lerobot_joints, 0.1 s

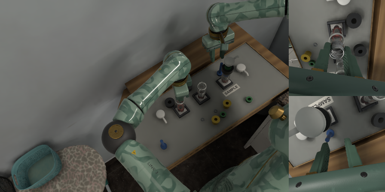R joints 108 28 -115 77 142 -95 84, 527 -179 168, -14 4 -99, 22 98 1, 31. L joints 99 18 -97 91 126 -102 -7, 472 48 170, 0 1 -100, 94 -35 -1, 26. Torso joints 378. Base. Camera 112 248 978, 48 -9 -87, -50 -84 -19
{"right_j1.pos": 108.2, "right_j2.pos": 27.7, "right_j3.pos": -114.8, "right_j4.pos": 76.8, "right_j5.pos": 142.0, "right_j6.pos": -94.8, "right_j7.pos": 84.0, "right_grip.pos": 28, "left_j1.pos": 99.3, "left_j2.pos": 18.0, "left_j3.pos": -97.3, "left_j4.pos": 90.7, "left_j5.pos": 125.6, "left_j6.pos": -101.7, "left_j7.pos": -6.5, "left_grip.pos": 23, "t1.pos": 378.3, "forward.pos": 0.0, "left.pos": 0.0, "turn_left.pos": 0.0}

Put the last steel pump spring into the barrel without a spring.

{"right_j1.pos": 107.9, "right_j2.pos": 30.1, "right_j3.pos": -116.5, "right_j4.pos": 77.4, "right_j5.pos": 142.5, "right_j6.pos": -93.0, "right_j7.pos": 89.2, "right_grip.pos": 28, "left_j1.pos": 99.3, "left_j2.pos": 18.0, "left_j3.pos": -97.3, "left_j4.pos": 90.7, "left_j5.pos": 125.6, "left_j6.pos": -101.8, "left_j7.pos": -6.5, "left_grip.pos": 20, "t1.pos": 378.2, "forward.pos": 0.0, "left.pos": 0.0, "turn_left.pos": 0.0}
